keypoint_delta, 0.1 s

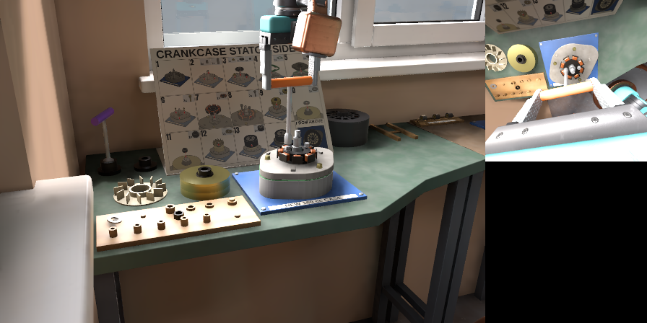R 91 168 859, 0 100 -1, 92 0 38, 89. Base. Camera 396, 0 36 93, 100 1 0

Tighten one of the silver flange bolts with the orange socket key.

R500503500509501503491501495 B500500500
